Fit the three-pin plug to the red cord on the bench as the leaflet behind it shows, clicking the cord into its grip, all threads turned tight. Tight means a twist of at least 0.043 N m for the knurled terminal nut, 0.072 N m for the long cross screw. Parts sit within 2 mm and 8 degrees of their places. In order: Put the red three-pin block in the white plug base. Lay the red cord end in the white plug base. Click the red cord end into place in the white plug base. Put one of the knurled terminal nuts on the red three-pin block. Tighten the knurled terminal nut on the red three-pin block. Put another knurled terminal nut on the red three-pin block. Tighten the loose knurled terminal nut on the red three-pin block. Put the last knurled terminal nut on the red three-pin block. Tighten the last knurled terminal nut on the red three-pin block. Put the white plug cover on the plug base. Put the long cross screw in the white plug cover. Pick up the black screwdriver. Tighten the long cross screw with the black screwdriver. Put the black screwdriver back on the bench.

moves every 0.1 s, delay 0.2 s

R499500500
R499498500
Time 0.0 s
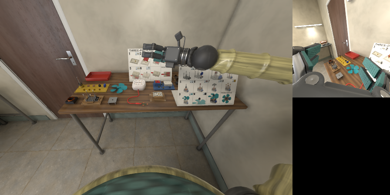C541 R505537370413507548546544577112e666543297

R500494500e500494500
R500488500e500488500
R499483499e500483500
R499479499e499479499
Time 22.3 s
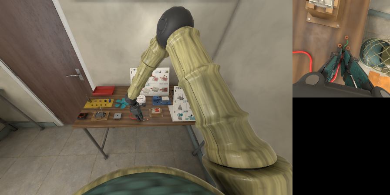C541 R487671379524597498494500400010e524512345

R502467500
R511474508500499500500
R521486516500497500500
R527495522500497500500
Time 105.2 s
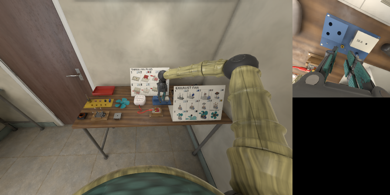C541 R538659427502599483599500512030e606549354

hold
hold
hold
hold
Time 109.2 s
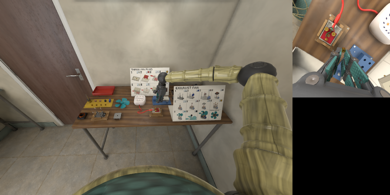C541 R531654414494600497458500591011e622554347

R494499490508454501500
R494499490508454500500
R494500490508454499500
R493500490509454499500
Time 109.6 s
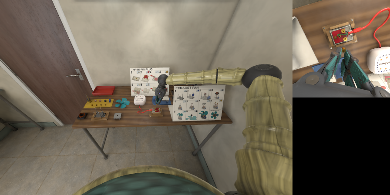C541 R528654410492600504410491543011e627555345

R493499490509454498500
R494499489509454497500e509505495
R494501490509456497500e507504496
R494504491509461497500e505503497
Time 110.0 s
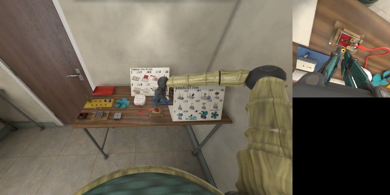C541 R525654406489599511403492475011e630556343

R496505495506475498500
R498505498503490499500
R500503499
R500501499500499500500
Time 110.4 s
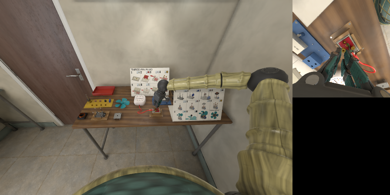C541 R524656403486598516425500434011e632558342

R500500500
hold
hold
hold
hold
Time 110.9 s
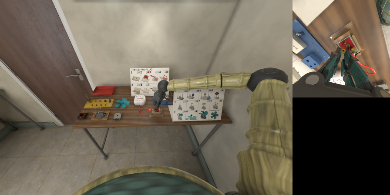C541 R524657403486598516426500433011e632558342

R500500499
R502501497
R504502495
R505503494
R503504496
R501506498
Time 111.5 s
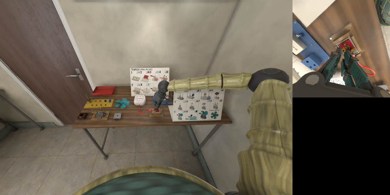C541 R525657402486598516426500433011e633558341

R500506499
R500505499
R500504500
R500504500
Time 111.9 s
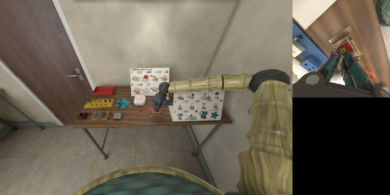C541 R526659401486598516426500433011e634559340

hold
hold
R502500501500519500500
R504500503500537499500e494496504
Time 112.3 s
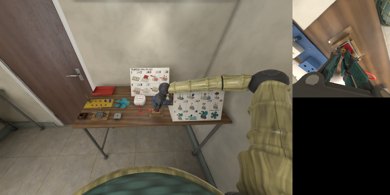C541 R526661401486598515426500433011e634560340

R505500503500545499500e491497506
R506500502500546500500e491498506
R507500501500547500500e493506506
R507500499500549500500e492508507
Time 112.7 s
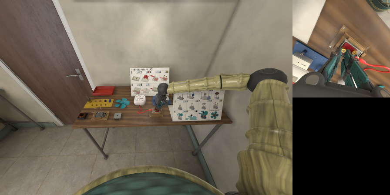C541 R528660402494598520405500470011e632558342

R507500498500551500500e489504508
R506500497500553500500e489502508
R505500495500554500500e489504508
R505500493500554500500
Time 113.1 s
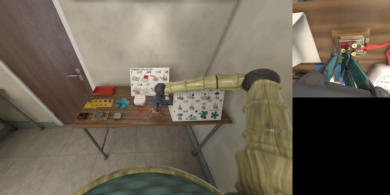C541 R531660402508598518409500541011e628560345

R504500492500555500500
R502500492500556500500
R500500492500556500500e495507504
R498500492501556500500
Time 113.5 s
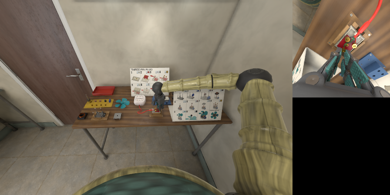C541 R533661399519598506466500594011e624561348

R497500492501556500500
R495500493500556500500
R494501494500556500500
R493501495501556500500e508507496
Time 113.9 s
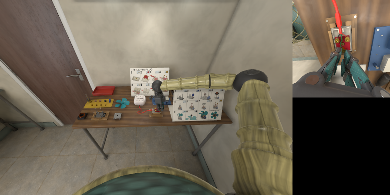C541 R533661396518598490546500589011e623563349

R492501496501556500500
R492501498501555501500
R491500500500555500500
R491500501500554500500
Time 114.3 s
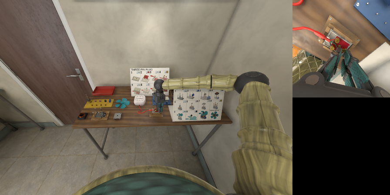C541 R530661393505598480597500525011e625565347

R492500503500553500500e512501492
R493501504501552501500
R494501505501550500500
R496500505500542500500
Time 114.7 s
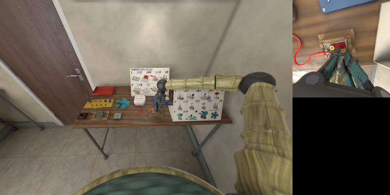C541 R527661394490598482586500448011e630565344

R497500504500531500510
R499500502500517501506
hold
R499500500500501500500
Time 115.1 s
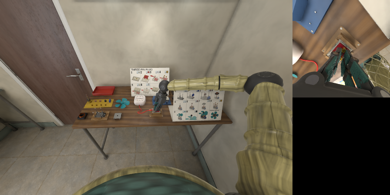C541 R525661396482598492540500408011e632563342

hold
hold
hold
hold
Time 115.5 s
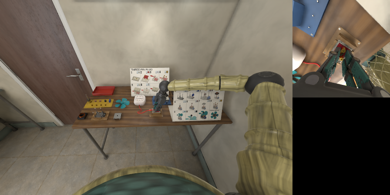C541 R525661396481598493535500406017e632562342

R502499497500481500500
R503498495500462500500e497507503
R504498495499453500500e495509505
R505498495499451500500
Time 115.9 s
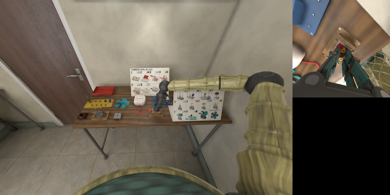C541 R525661396481598491544500410017e632563342

R506498496499449500500
R507499497499448500500
R507499499499446500500e487503509
R507500501499445500500e488502508
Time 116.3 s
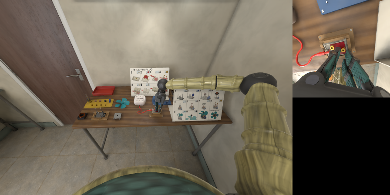C541 R527660394492598480592500462017e629565345

R507500502499444499500e487499508
R507500503499444499500e488497507
R506499505499444499500e489495506
R505499506499445498500e492494504
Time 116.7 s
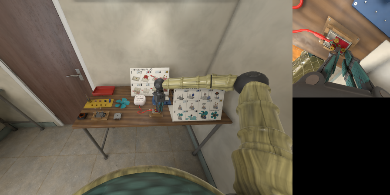C541 R530660394509597479591501541017e624565348

R503499507500445498500e495493502
R501499507500444499500e498492500
R500499508500444499500e502493498
R499500507500444499500e505495496
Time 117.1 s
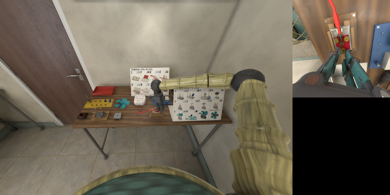C541 R533660396523597492532500595017e621563350

R497499507500444499500e508494494
R495499506500445499500e510496493
R494499505501445499500e513496491
R494500503501446499500e517499489
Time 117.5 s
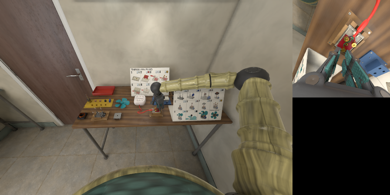C541 R532659400522597512452500588017e623560348

R493500502501448500500
R493501501501449500500
R493501500501450500500e509483490
R493500498500452500500e497462493
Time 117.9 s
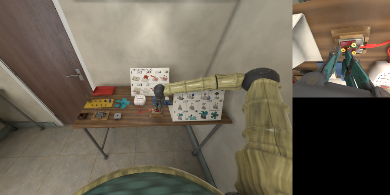C541 R530660401508596526404500527017e629559344

R493500498500455500500e490453495
R495500498501462500500e490463496
R497500498501470500483e498483496
R499500498500482500500
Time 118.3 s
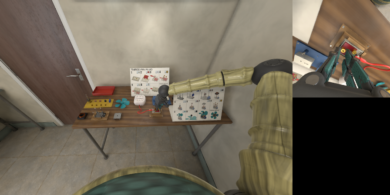C541 R527660401488596526410500457017e629546341

hold
hold
R499499500500500500500
hold
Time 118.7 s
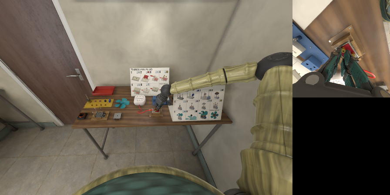C541 R526660400481596522425500433010e628542340

hold
hold
hold
R501500501500516500500e497500502
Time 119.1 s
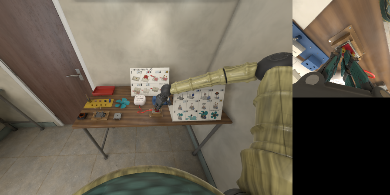C541 R526660401481596522426500433010e628542340

R503500502500532500500e496502504
R504500502500540500500
R504500502500541500500
R505500501500543500500e485498509
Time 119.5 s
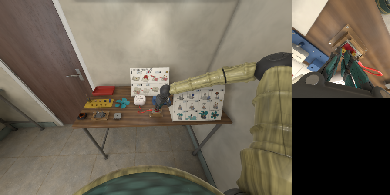C541 R527660401486596525412500452010e628543341

R506500500500547500500e484500510
R507500499500550500500e482500511
R506500497500553500500e480500512
R505500496500555500500
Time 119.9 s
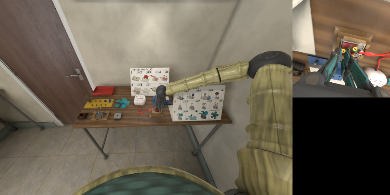C541 R529660402504596529401500514010e622542344

R505500495500556500500
R504500494500556500500
R503500493500556500500
R501500493500556500500
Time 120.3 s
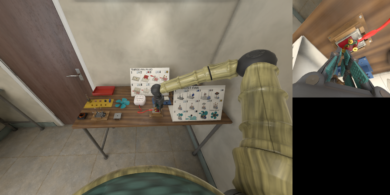C541 R532660400523596517441500581010e613542349

R499500493500556500500e495508505
R498500493500556500500e500510503
R497500493500556500500
R496500494500556500500
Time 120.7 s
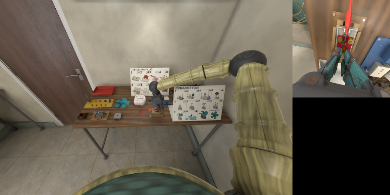C541 R533660397528596494519500598010e609544352

R494500495500556500500
R493500496501556500500
R493500497501556500500
R493500499500556500500
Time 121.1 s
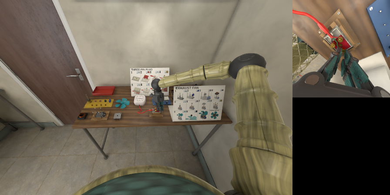C541 R531660394515596475585500552010e611547352

R492500501500556501500
R493500502500556501500
R494500503500555500500
R494500504500553500500
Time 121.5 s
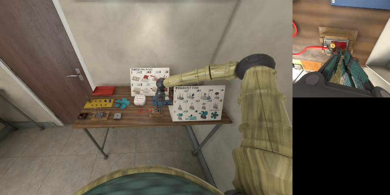C541 R528661394492596472596500472010e617546348

R495500504501544500500
R497500504501534500510
R499500502500520500506
hold
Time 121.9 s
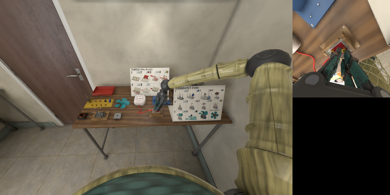C541 R525661396475596485551500414010e621540344

R500500500500501500500
hold
hold
R499499500
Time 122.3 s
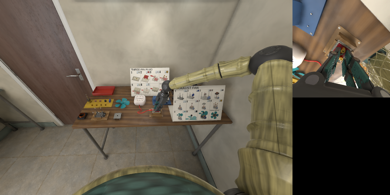C541 R525661396473596490535500406016e621537343

hold
hold
R499499500
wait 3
R501499498500482500500
R502498495500463500500
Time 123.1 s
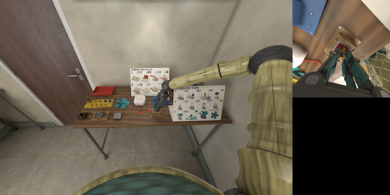C541 R525660396473596490535500406016e621537343

R504499495500451500500
R505499496500447500500
R506499496500445500500
R506499497500444499500
